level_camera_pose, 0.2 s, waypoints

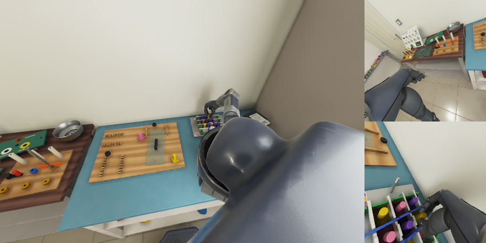R 191 620 708, 1 100 1, -68 0 73, 9, tips 15 34 124, 24 57 125, 6 57 125, -10 43 56, -22 42 51. L -497 318 -193, 0 100 0, 79 0 -62, 96, tips 15 12 123, 21 -106 124, 4 -106 125, -13 -107 122, -28 -104 102. Base. Head -52 44. Camera 692, 0 70 72, 100 0 0
R548655427501600501432500573009t500500500i500500500m500500500r500500500l500500500 L376580202500600500579500438096t500500500i500500500m500500500r500500500l500500500 B500500500 E500500

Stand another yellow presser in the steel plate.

R548657427501600501432500573010t500498500i500502500m500501500l501499501 L376579202500600500579500438096
